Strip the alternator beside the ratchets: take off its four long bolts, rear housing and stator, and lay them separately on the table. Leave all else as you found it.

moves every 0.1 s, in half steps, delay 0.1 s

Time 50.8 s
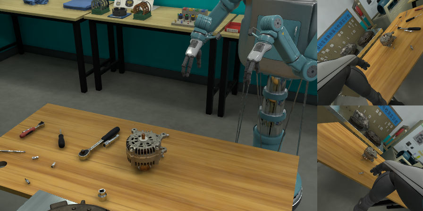C529 R540670649500600500442500419096t515488623i521606624m504606625e559656734 L597656600500600500558500581096t515512623i521394624m504394625e661660624

hold
B500498500
B501494501
B503489502
B505483503
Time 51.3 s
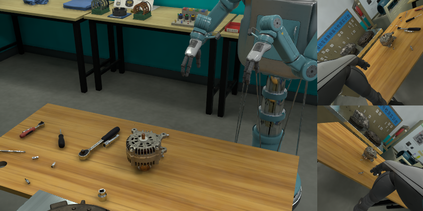C529 R539670650500600500442500419096t515488623i521606624m504606625e558656734 L596656600500600500558500581096t515512623i521394624m504394625e660660624

B506476504
B507470505
B508466506
B509461507
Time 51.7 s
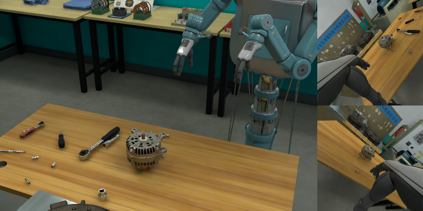C529 R529670653500600500443500418096t515488623i521606624m504606625e548656737 L586656604500600500557500582096t515512623i521394624m504394625e652660628

B511456508
B512452509
B513448510
B514444510
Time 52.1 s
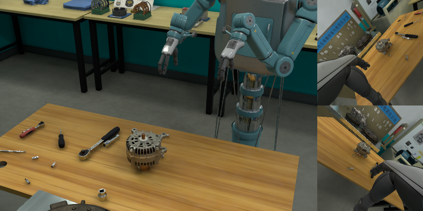C529 R511671657500600500445500416096t515488623i521606624m504606625e529656741 L569656610500600500555500583096t515512623i521394624m504394625e635660635

B515440511
B515437511
B516435512
B516433512
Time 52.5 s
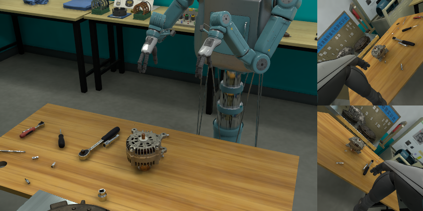C529 R486671662500600500448500415096t515488623i521606624m504606625e502656747 L546656617500600500552500585096t515512623i521394624m504394625e612660644

B517431512
B517430512
B518429513
B518429513
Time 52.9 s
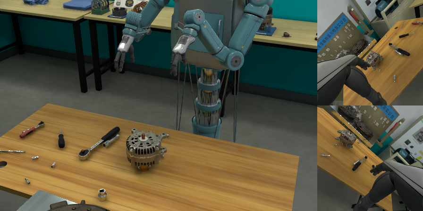C529 R458671668500600500451500413096t515488623i521606624m504606625e471656753 L520656624500600500549500587096t515512623i521394624m504394625e585660654

B518429513
B517430512
B517432512
B516434512
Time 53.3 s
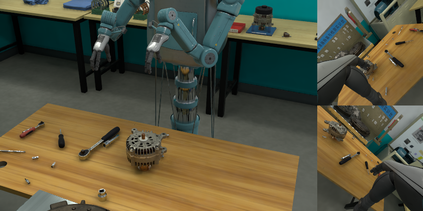C529 R429671672500600500455500411096t515488623i521606624m504606625e439656757 L492656631500600500546500589096t515512623i521394624m504394625e556660663

B516436512
B515438511
B514441510
B513444510
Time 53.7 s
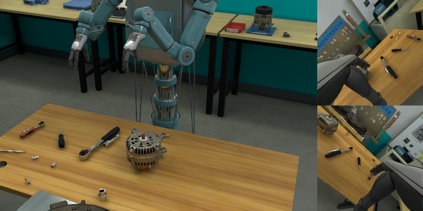C529 R403671674500600500458500409096t515488623i521606624m504606625e409656760 L467656636500600500542500591096t515512623i521394624m504394625e530660670

B513448509
B512453509
B511458508
B509462507
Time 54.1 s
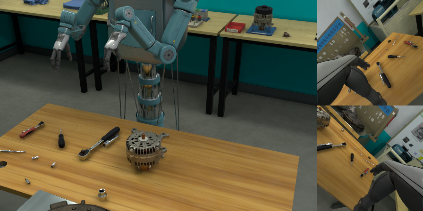C529 R382671676500600500460500408096t515488623i521606624m504606625e385656762 L448656639500600500540500592096t515512623i521394624m504394625e508660676

B508467506
B506472505
B505478504
B504484503
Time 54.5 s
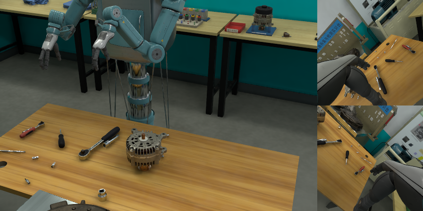C529 R369671676500600500462500408096t515488623i521606624m504606625e369656762 L435656641500600500538500592096t515512623i521394624m504394625e494660679

B503490502
B501495500
hold
hold
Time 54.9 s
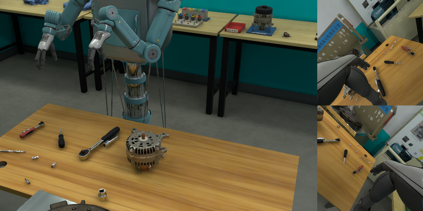C529 R365671677500600500462500407096t515488623i521606624m504606625e364656763 L432656641500600500538500593096t515512623i521394624m504394625e489660680

hold
hold
hold
hold
hold
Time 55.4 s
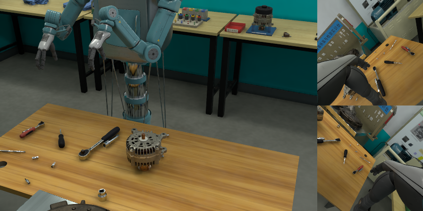C529 R366671677500600500462500407096t515488623i521606624m504606625e364656763 L432656641500600500538500593096t515512623i521394624m504394625e489660680

R500506500 L500506500e503506493
R500520500e497516501 L500520500e503518493
R500534500e496530500 L501534498e498534499
R500546500e497540501 L499548497e495546506
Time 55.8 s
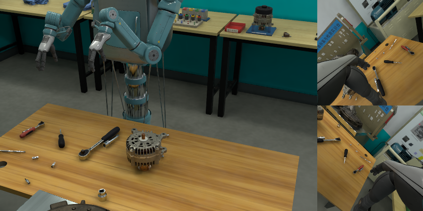C529 R366673677500600500462500407096t515488623i521606624m504606625e364658763 L432659641500600500538500593096t515512623i521394624m504394625e490662679

R498556499e500544504 L497562497503500499500e499552506
R498554499e498544504 L499564497505500498500e503550503
R500546500e498542499 L499558497e501548498
R500544500e496542498 L499556497503500499500e501548498
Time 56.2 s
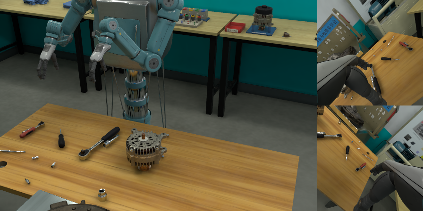C529 R366685677500600500462500407096t515488623i521606624m504606625e364666764 L432672641501600502538498593096t515512623i521394624m504394625e490672680

R500542500e496542498 L497554497503500499500e499548497
R500542500e496542498 L497554497503500499500e499546497
R500542500e496542498 L499552497503500499500e497546497
R500542500e496542498 L499554497503500497500e497548497
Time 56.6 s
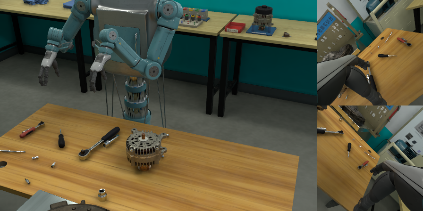C529 R366694677500600500462500407096t515488623i521606624m504606625e363675764 L431684640502600504538496592096t515512623i521394624m504394625e490682679

R500540500e495542498 L499554497505500498500e497548497
R500534500e494540495 L499546497e494546493
R500522500e492532494 L499530497e493534492
R500506500
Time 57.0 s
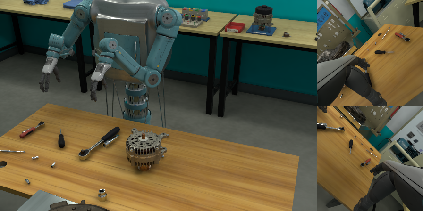C529 R366702677500600500462500407096t515488623i521606624m504606625e362684764 L431694640503600507538493592096t515512623i521394624m504394625e489692679

hold
hold
hold
hold
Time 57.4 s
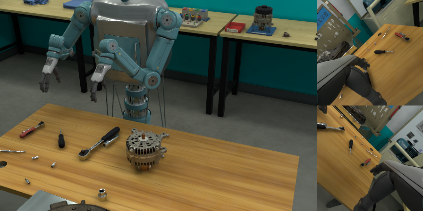C529 R366702677500600500462500407096t515488623i521606624m504606625e361686763 L431694640503600507538493592096t515512623i521394624m504394625e488694678

R499502487498500504500 L507500490
R496502470497498507500 L517496477499498497500e500498496
R490502443493496515500 L528490458496496494500e497496492
R488504420491496520500 L538488445494494493500e500496485
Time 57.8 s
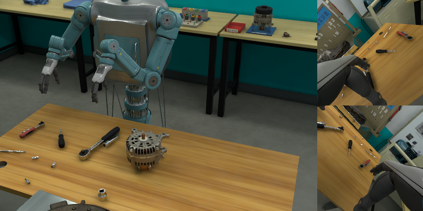C529 R365702672496600498463497407096t515488623i521606624m504606625e361687760 L434694636504600506537493593096t515512623i521394624m504394625e489694677

R487504402490496526500 L552488433492490490500e509496475
R486504395490496528500 L564490430488488488500e518498471
R486504390487494529500 L575496440487486485500e530502476
R484504390487494529500 L583502452484484482500e544508485
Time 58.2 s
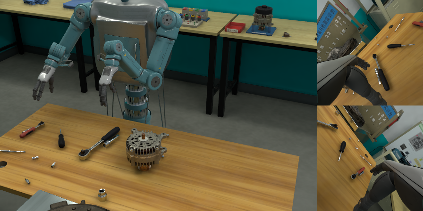C529 R361703651478597491468484407096t515488623i521606624m504606625e362689745 L446692623511599500530497595096t515512623i521394624m504394625e490693673

R483504391487494529500 L592510467481482478500
R483506391487494529500 L598518476480480476500
R483508391487494529500 L600520482480478476500
R485508392486494527500 L600520482480478476500
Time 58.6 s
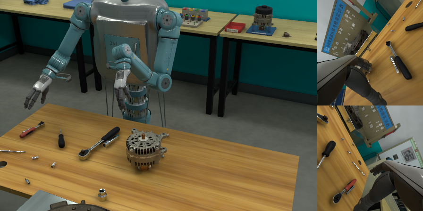C529 R357703628459589482476470408096t515488623i521606624m504606625e365689729 L466694615527596490516506598096t515512623i521394624m504394625e502696671

R484512399487494525500 L600522482480478476500
R485518406490496522500 L600522482480478476500
R487526413492496518500 L598522478480478476500e560510533
R489530418491496516500 L596524471480480476500e540512549
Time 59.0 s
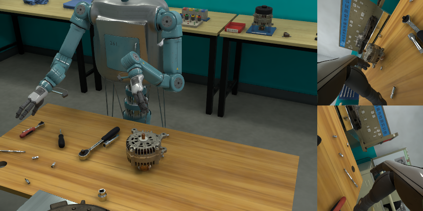C529 R353706607444579474485460409096t515488623i521606624m504606625e370687714 L488698611545587482502519598096t515512623i521394624m504394625e518698674

R487534422492496514500 L593528465480480476500e537508539
R486534424493498515500 L591530460480478476500
R488532429494498513500 L588530452478478475500
R491528437495496511500 L581532447480480476500
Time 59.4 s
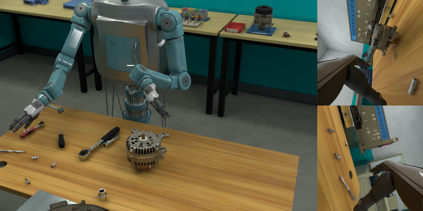C529 R350712590436571469492454411096t515488623i521606624m504606625e377683701 L509703603563575479492533594096t515512623i521394624m504394625e527700681

R492522455495498506500 L576534444481480478500
R495516472496498505500 L567534443482482481500
R499510487 L551534444487486485500e507488470
L535534446490492489500
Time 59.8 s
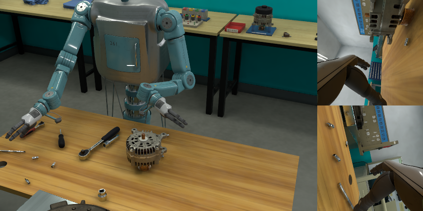C529 R349716581433566466496451413096t515488623i521606624m504606625e384675689 L525710591577561480485547587096t515512623i521394624m504394625e532698678

R500500500 L518534451494496493500
L504530458
L496522470
L497514481
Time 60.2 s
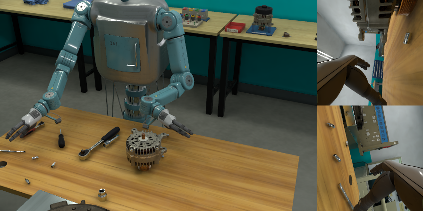C529 R349716581433566466496451413096t515488623i521606624m504606625e384674688 L528716582580557481485550585096t515512623i521394624m504394625e530696672

L500506491
L499502497
hold
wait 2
Li499500500m500507500
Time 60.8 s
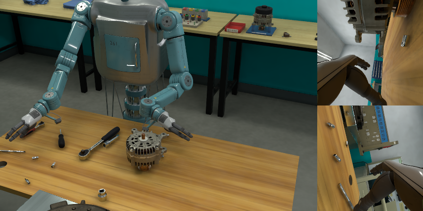C529 R349716581433566466496451413096t515488623i521606624m504606625e384674688 L528717580580557480485550585096t515512623i521394624m504394625e528696670

Li497500500m500533494
Li495500500m501555473
Li495500500m502550457
Lm502527461
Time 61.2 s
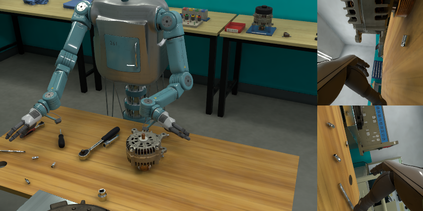C529 R349716581433566466496451413096t515488623i521606624m504606625e384674688 L528717580580557480485550585079t515512623i517395624m505440609e528696670

hold
Lm500502492
Lm500501494
hold
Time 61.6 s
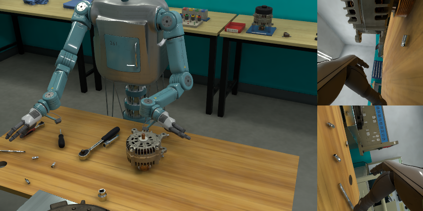C529 R349716581433566466496451413096t515488623i521606624m504606625e384674688 L528717580580557480485550585072t515512623i515395624m506456578e528696670

Rm500498500
Ri498500500m500481499
Ri496500500m500456485
Ri495500500m501445462
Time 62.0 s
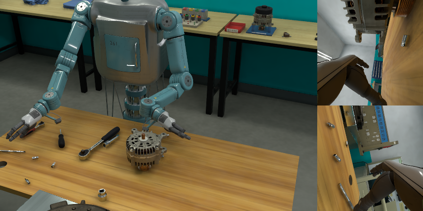C529 R349716581433566466496451413096t515488623i520606624m504594625e384674688 L528717580580557480485550585072t515512623i515395624m506457574e528696670

Rm502459456
Ri498500500m502482469
Rm501496487
Rm500499494
